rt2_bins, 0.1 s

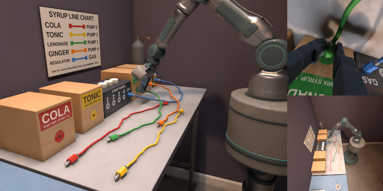R 670 134 58, 33 16 -93, -44 90 -1, 20. Base. Camera -217 977 382, 69 -67 -28, -70 -72 0

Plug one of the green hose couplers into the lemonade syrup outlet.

0 129 129 128 128 128 128 255 128 128 128
